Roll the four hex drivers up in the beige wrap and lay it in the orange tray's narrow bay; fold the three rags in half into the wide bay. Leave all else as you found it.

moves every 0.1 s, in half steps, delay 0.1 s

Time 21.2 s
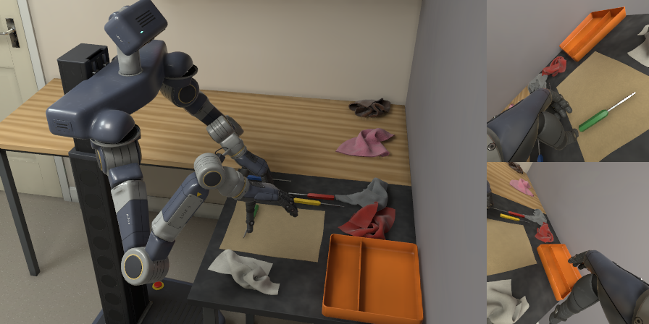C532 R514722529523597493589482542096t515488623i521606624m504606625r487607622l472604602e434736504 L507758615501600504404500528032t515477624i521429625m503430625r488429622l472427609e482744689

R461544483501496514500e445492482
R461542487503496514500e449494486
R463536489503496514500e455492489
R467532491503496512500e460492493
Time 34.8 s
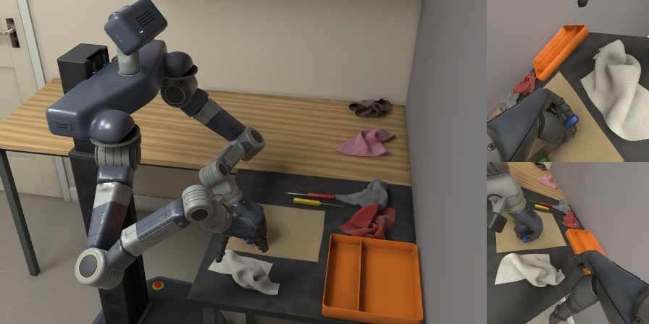C532 R495742523500600500588500548096t515488623i521606624m504606625r487607622l472604602e409733498 L502774574501600506406499533012t515468624i521441625m504442625r488444622l472444610e501737653

hold
hold
hold
Lt500489497i500506498m500503499r500501500
Lt500499500i500501500m500501500r500501500
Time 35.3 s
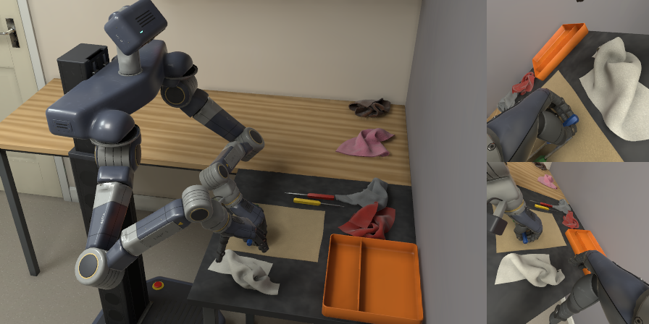C532 R495742523500600500588500548096t515488623i521606624m504606625r487607622l472604602e409733498 L502775574501600506406499533012t515468624i521441625m504442625r488444622l472444610e500737654

Lt500501500i500498500m500498500r500498500l500498500
Lt500502500i500497500m500497500r500497500l500497500
Lt500503500i500496500m500496500r500495500l500495500
Lt500504500i500495500m500494500r500491500l500491500
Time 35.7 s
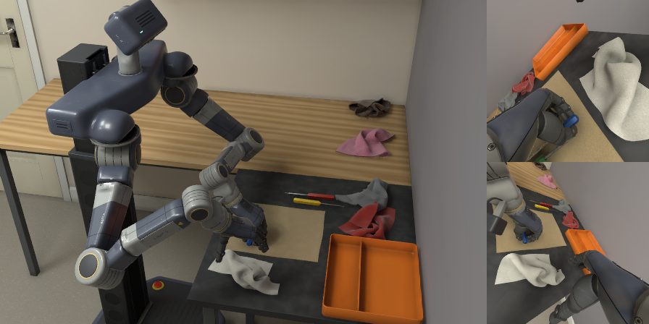C532 R495742523500600500588500548096t515488623i521606624m504606625r487607622l472604602e409733498 L502775574501600506406499533017t515471625i521438626m504439625r488442622l472442610e500737654

Lt500502500l500490500
hold
hold
hold
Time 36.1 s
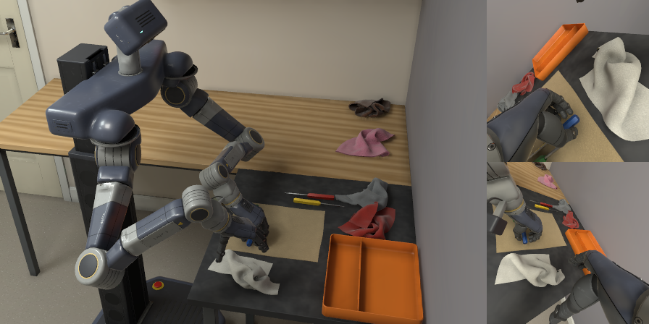C532 R495742523500600500588500548096t515488623i521606624m504606625r487607622l472604602e409733498 L502775574501600506406499533025t515474625i521434626m504434625r488433622l472432610e500737654

hold
hold
hold
hold
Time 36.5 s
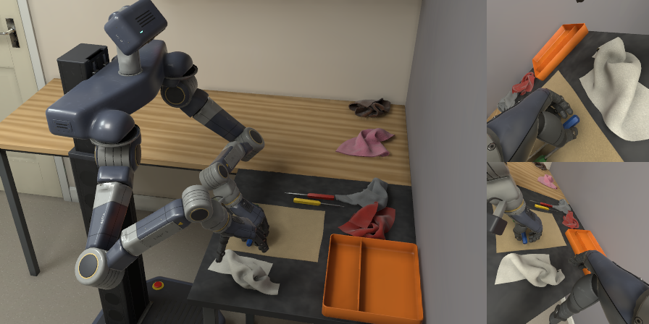C532 R495742523500600500588500548096t515488623i521606624m504606625r487607622l472604602e409733498 L502775574501600506406499533025t515474625i521433626m504434625r488433622l472431610e500737654

L498486502
L500474504
L500470504
L502472502e513486493
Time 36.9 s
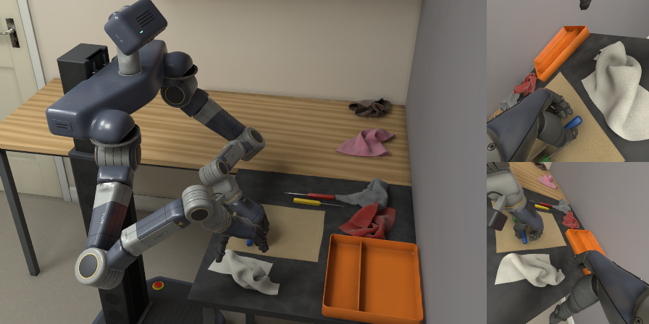C532 R495742523500600500588500548096t515488623i521606624m504606625r487607622l472604602e409733498 L502772574501600506406499533025t515474625i521433626m504434625r488433622l472431610e501737653

L502474502
L502476504
L507478511500504500500
L513482515500508498500
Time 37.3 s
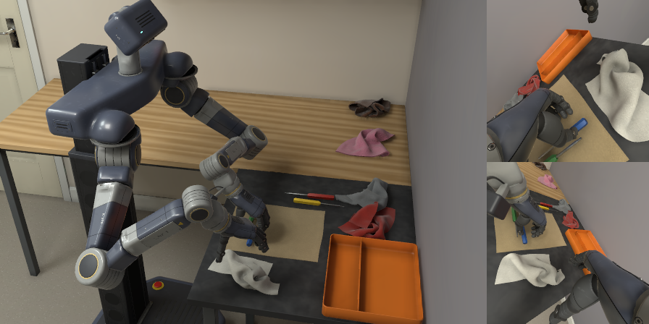C532 R495742523500600500588500548096t515488623i521606624m504606625r487607622l472604602e410733498 L503766574501600506406499534025t515474625i521433626m504434625r488433622l472431610e503735652

L522482524500512498500
L530482532500518500500
L537482541500524500500
L545482548500526500500e506480583
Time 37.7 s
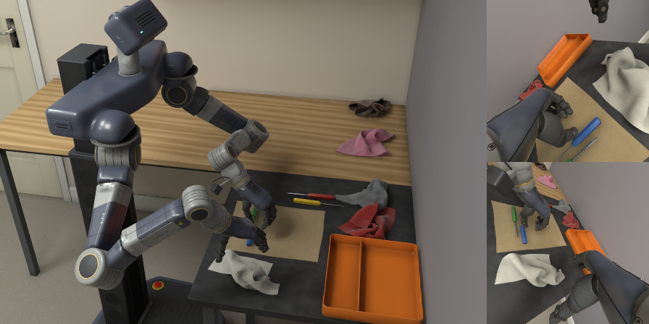C532 R495742523500600500588500548096t515488623i521606624m504606625r487607622l472604602e410733498 L509762580503600506410500544025t515474625i521433626m504434625r488433622l472431610e504733660

L548482552500530500500e501474590
L552484554500534500500e491474596
L554486556500536498500e483474593
L556488558500536498500e477472587
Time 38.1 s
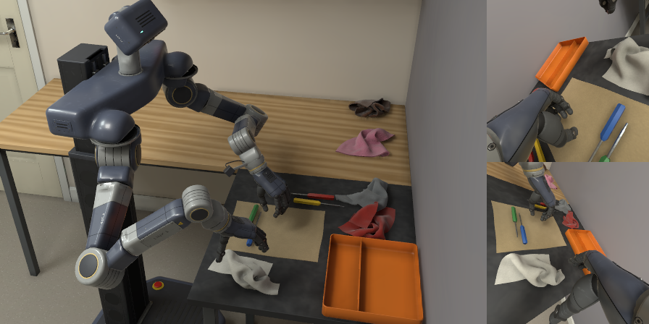C532 R495742523500600500588500548096t515488623i521606624m504606625r487607622l472604602e409733498 L520759591504600505424500565025t515474625i521433626m504433625r488433622l472431610e504728680

L556490556500534500500e478470577
L554490554500534500500
L551492548500534500500
L549494544500532500500
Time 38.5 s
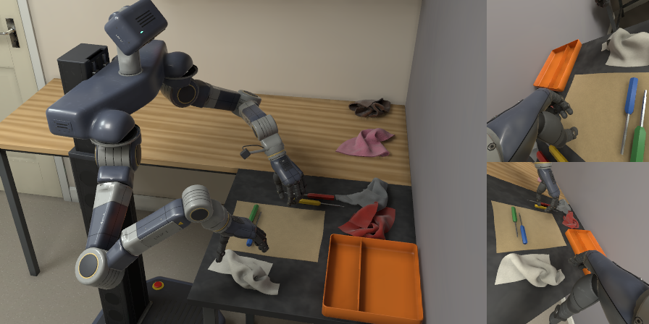C532 R495742523500600500588500548096t515488623i521606624m504606625r487607622l472604602e409733498 L532757603506600504443500582025t515474625i521433626m504434625r488433622l472431610e499721697

L547498542500530500500
L545502540500530498500
L547506540500530498500
L551506542500532500500
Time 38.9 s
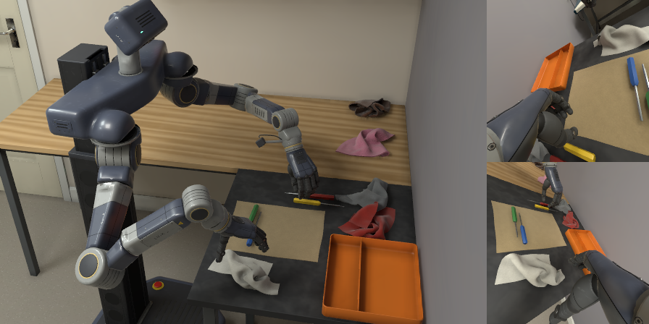C532 R495742523500600500588500548096t515488623i521606624m504606625r487607622l472604602e410733498 L543757612507600503464500593025t515474625i521433626m504433625r488433622l472431610e497717703

L551508542500534500500
L549510540500534500500
L547514538500534500500
L547514536500532500500e524488478
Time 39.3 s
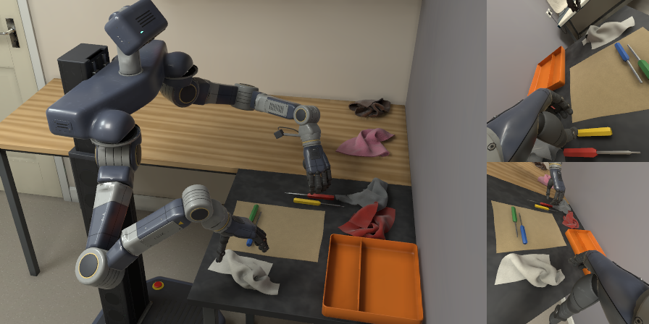C532 R495742524500600500588500548096t515488623i521606624m504606625r487607622l472604602e410733498 L555759621507600501488500599025t515474625i521433626m504434625r488433622l472431610e498716703

L546514534500530498500
L542516531502528498500
L534516527500524498500
L526516522500520500500
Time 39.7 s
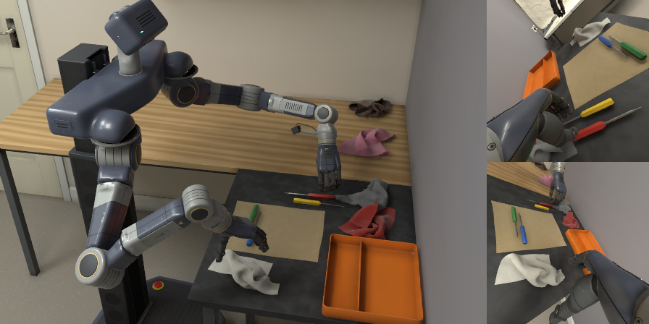C532 R495742524500600500588500548096t515488623i521606624m504606625r487607622l472604602e409733498 L565763628507600499510500599025t515474625i521433626m504434625r488433622l472431610e503714697

L517516515500514500500
L511516509502508498500
L506516504
L500516502
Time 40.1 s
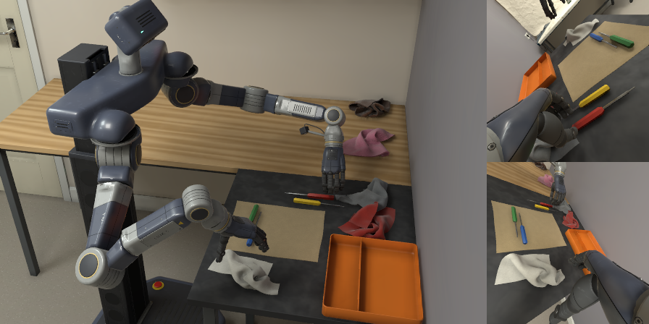C532 R495742524500600500588500548096t515488623i521606624m504606625r487607622l472604602e409733498 L569767631507600499520500598025t515474625i521433626m504434625r488433622l472431610e506714692

L498518502500500500500
L498518502
L498518500
L498520500
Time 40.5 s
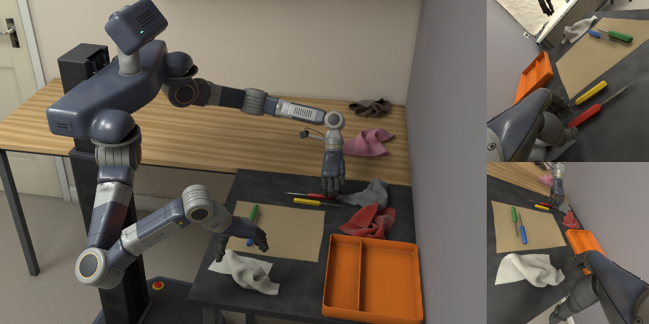C532 R495742524500600500588500548096t515488623i521606624m504606625r487607622l472604602e409733498 L569771631507600499520500598025t515474625i521433626m504433625r488433622l472431610e506715691

L498522500
L498520502
L498512502
hold
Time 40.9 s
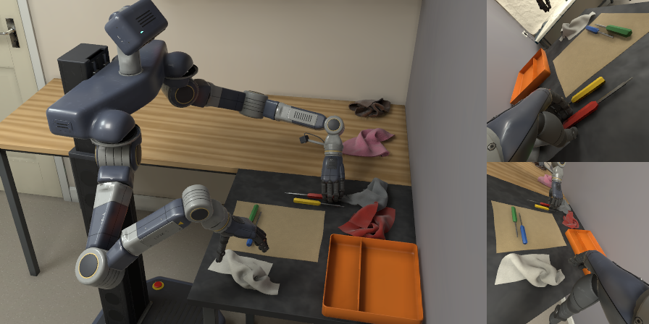C532 R495742523500600500588500548096t515488623i521606624m504606625r487607622l472604602e409733498 L569776631507600499520500598025t515474625i521433626m504433625r488433622l472431610e506718690

hold
Lt500493500i500505500m500504500r500505500l500505500
Li500506500m500505500l500506500
Lt500493500i500506500m500505500r500506500l501506500
Lt500494500i500507500m500505500r500506500l501507500
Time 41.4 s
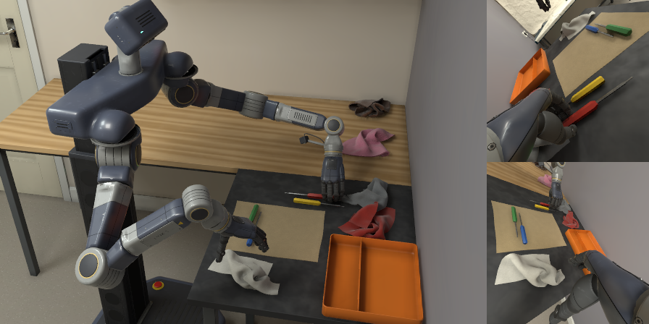C532 R495742523500600500588500548096t515488623i521606624m504606625r487607622l472604602e409733498 L569776631507600499520500598016t515469625i521438626m504437625r488437622l472436610e506718690

Lt500495499i499503499m500501500r500506500
Lt501487495i499507497m500502498
Lt502479492i499510496m500504498
Lt502478491i499513495m500506497
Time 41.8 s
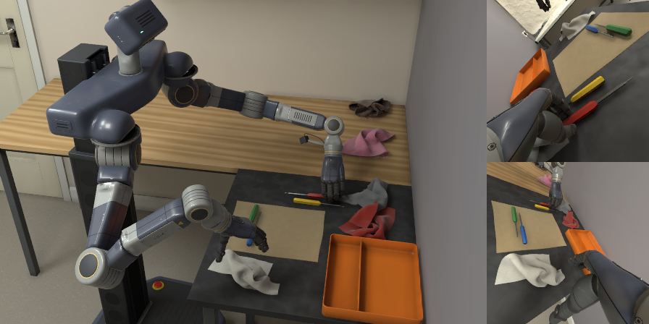C532 R495742523500600500588500548096t515488623i521606624m504606625r487607622l472604602e409733498 L569776631507600499520500598013t515467625i521439626m504438625r488444622l473442610e506718690

L498498500t502479492l500501500
Li500514495m500507497
Lt502480493
hold
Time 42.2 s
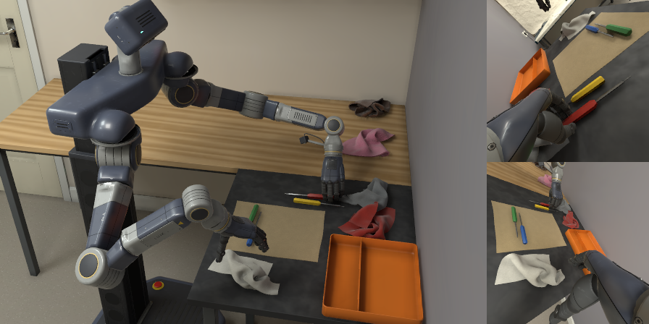C532 R495742523500600500588500548096t515488623i521606624m504606625r487607622l472604602e409733498 L569776631507600499520500598012t515465624i521438626m504438625r488444622l473443610e506718690

hold
L496482502e504488506
L492466501e503482512
L490462503
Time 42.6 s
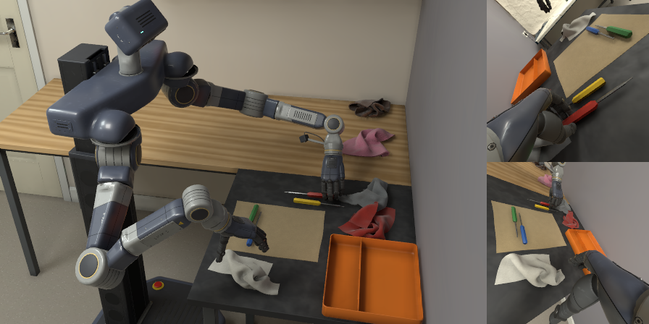C532 R495742523500600500588500548096t515488623i521606624m504606625r487607622l472604602e409733498 L569773631507600499520500598012t515466624i522438626m504438625r488444622l473443610e506717691

L490464503
L490470505
L488478505
L484486501500498500500
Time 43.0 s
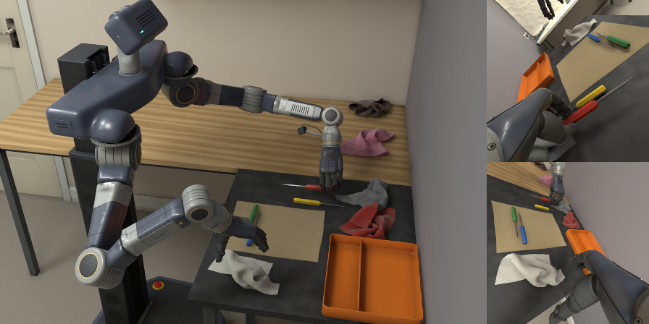C532 R495742524500600500588500548096t515488623i521606624m504606625r487607622l472604602e409733498 L567767632507600499520500598012t515466624i522438626m504438625r488444622l473443610e505714694

L482488501500494500500
L478490498500488502500
L476492494500484502500
L473492490500478500500
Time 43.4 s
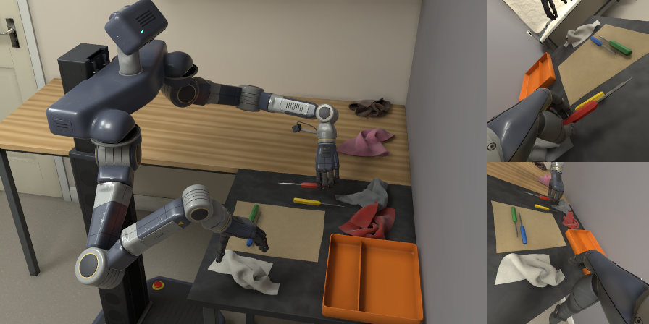C532 R495742524500600500588500548096t515488623i521606624m504606625r487607622l472604602e409733498 L563764631507600499513500599012t515466624i522438626m504438625r488444622l473443610e502715698

L471492488500474500500e476504528
L467492487498472500500
L465492485498468500500
L465494483500466502500
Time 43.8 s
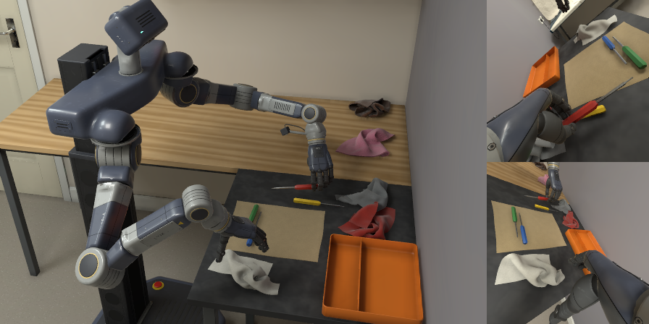C532 R495742524500600500588500548096t515488623i521606624m504606625r487607622l472604602e409733498 L556763628507600500493500600012t515466624i522438626m504438625r488444622l473443610e497717704

L463494483500464502500
L461494481498464500500e479502518
L461496481498464500500
L461496481500464502500
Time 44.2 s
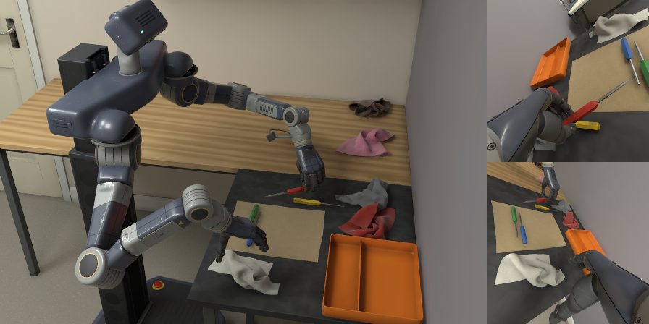C532 R495742523500600500588500548096t515488623i521606624m504606625r487607622l472604602e409733498 L548762624506600502466500594012t515466624i522438626m504438625r488444622l473443610e491718708

L461498483500464502500
L463498483500464502500
L463498485500466502500
L463500485500468500500e497516492
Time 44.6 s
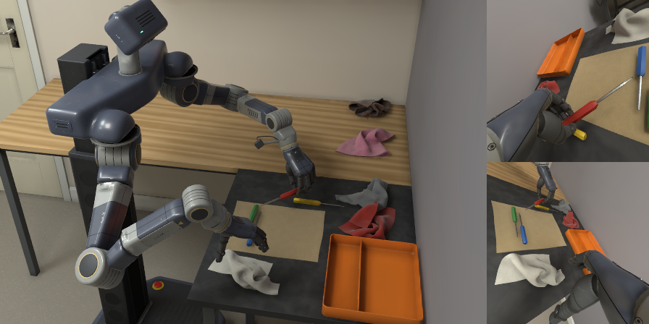C532 R495742523500600500588500548096t515488623i521606624m504606625r487607622l472604602e410733498 L540762621504600503442500581012t515466624i522438626m504438625r488444622l473443610e488720709

L463502487500470500500e497518490
L463506487500470500500e497526484
L463508487500470502500
L463510485500470502500
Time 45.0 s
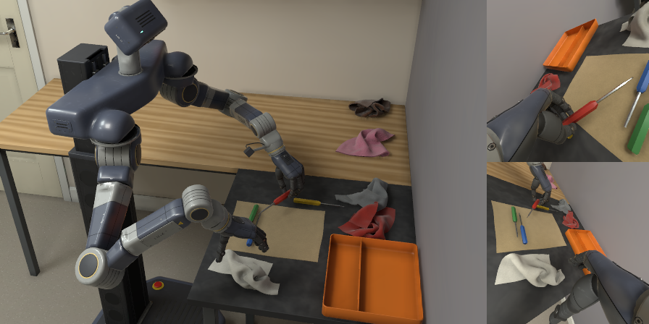C532 R495742523500600500588500548096t515488623i521606624m504606625r487607622l472604602e410733498 L532763618503600504425500566012t515466624i522438626m504438625r488444622l473443610e487725707

L461514485500470500500
L459516487500468500500
L459516487500468500500
L461518487500468500500
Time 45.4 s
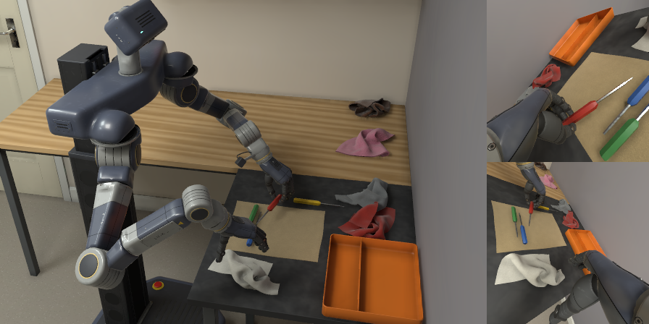C532 R495742523500600500588500548096t515488623i521606624m504606625r487607622l472604602e410733498 L524766614502600504411500546012t515466624i522438626m504438625r488444622l473443610e486733701

L463518487500472500500
L475512492500482500500
hold
hold
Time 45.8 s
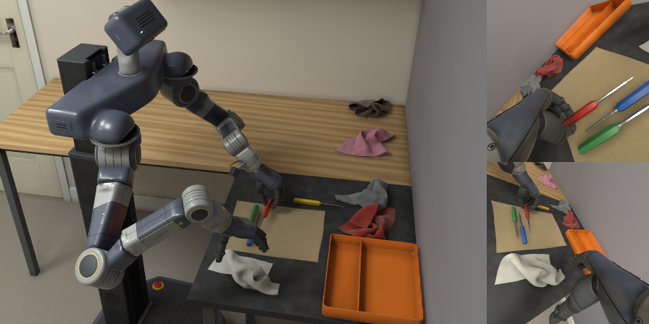C532 R495742523500600500588500548096t515488623i521606624m504606625r487607622l472604602e410733498 L518769612502600504405500530012t515466624i522438626m504438625r488444622l473443610e484740694

hold
L500504502
L498508502
L498510502
L498510502
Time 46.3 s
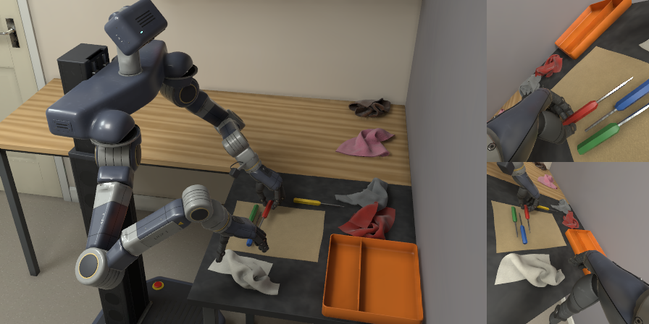C532 R495742523500600500588500548096t515488623i521606624m504606625r487607622l472604602e410733498 L518770612501600504405500530012t515466624i522438626m504438625r488444622l473443610e484740694

L498510504
L498510504
L500510502
L500510502
